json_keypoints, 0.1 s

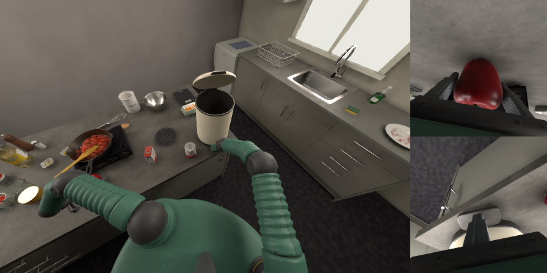R 600 149 938, 36 23 -91, -54 84 0, 0. L 85 775 942, 67 27 -69, -38 92 0, 88. Base. Head 23 54. Camera 94 32 1808, 54 22 -81, 39 -92 0
{"right": {"points": [557.0, 122.3, 1046.4, 605.4, 140.9, 937.7, 594.6, 157.8, 937.7]}, "left": {"points": [5.1, 742.6, 1025.3, 64.7, 825.3, 942.1, 105.9, 725.5, 942.4]}, "base": [0.0, 0.0, 0.000], "head": [0.400, 0.950]}

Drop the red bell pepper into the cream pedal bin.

{"right": {"points": [557.5, 122.3, 1032.5, 604.5, 140.3, 923.1, 593.7, 157.2, 923.0]}, "left": {"points": [7.1, 743.2, 1025.7, 67.0, 824.6, 942.3, 107.1, 727.6, 942.5]}}
